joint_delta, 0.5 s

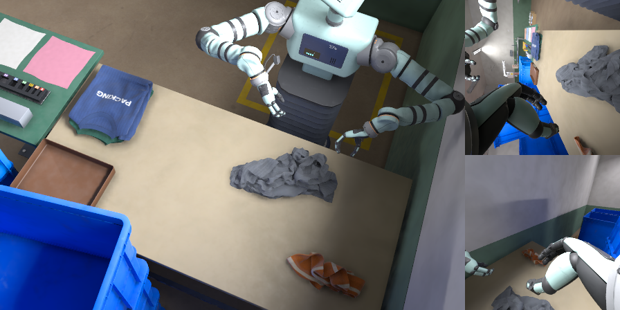R joints 80 59 -39 105 117 -75 81, 467 -47 1299, -22 64 -74, 94 34 1, 40, tips 12 13 104, 17 66 105, 3 66 106. L joints 30 84 -23 132 95 -51 -30, 424 229 1103, 61 4 -79, -7 100 -1, 39, tips 13 -14 105, 18 -65 105, 3 -65 105. Torso joints 325. Base. Camera 1418 100 2671, -45 -15 -88, -39 92 5

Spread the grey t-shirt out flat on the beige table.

R437471471585415486425499t500500500i500500500m500500500 L514522472450582465566501t500500500i500500500m500501500 B500500500
